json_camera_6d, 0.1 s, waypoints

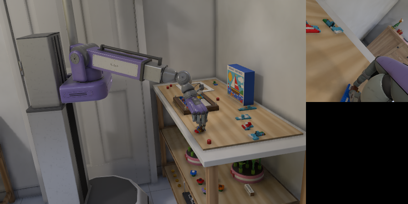R 221 108 1304, 8 94 33, 42 27 -87, 0, tips 16 41 121, 16 65 123, 6 35 80, -8 30 72, -17 31 64. Base. Camera 582, -8 -94 -33
{"arm": {"position": [0.221, 0.108, 1.304], "rotation": [0.904, -0.206, 0.375, 0.421, 0.265, -0.867], "gripper": 0.000, "thumb": [0.016, 0.041, 0.121], "index": [0.016, 0.065, 0.123], "middle": [0.006, 0.035, 0.080], "ring": [-0.008, 0.030, 0.072], "little": [-0.017, 0.031, 0.064]}, "base": [0.000, 0.000, 0.000]}

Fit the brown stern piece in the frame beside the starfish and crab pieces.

{"arm": {"position": [0.218, 0.064, 1.310], "rotation": [0.784, -0.260, 0.564, 0.616, 0.211, -0.759], "gripper": 0.001, "thumb": [0.016, 0.045, 0.120], "index": [0.016, 0.062, 0.122], "middle": [0.006, 0.034, 0.079], "ring": [-0.009, 0.029, 0.071], "little": [-0.017, 0.031, 0.065]}, "base": [0.000, 0.001, 0.000]}
